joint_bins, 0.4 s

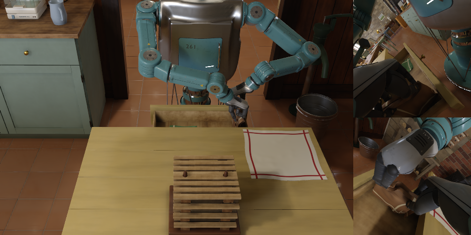R joints 85 1 -95 78 84 -46 -15, 443 152 797, -1 0 -100, 0 100 0, 0, tips 16 43 122, 16 58 124, 7 45 62. L joints 43 57 -51 127 79 -64 -36, 355 153 797, 1 0 -100, 1 100 0, 0, tips 15 -40 122, 16 -55 124, 6 -45 63. Torso joints 229. Base. Camera 1661 -116 1779, -78 0 -62, 0 100 0

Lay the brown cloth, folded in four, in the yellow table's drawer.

122 145 124 139 127 137 121 0 128 128 128 128 128 128 128 128 128 130 107 117 121 106 123 140 0 128 128 128 128 128 128 128 128 128 128 128 128 128
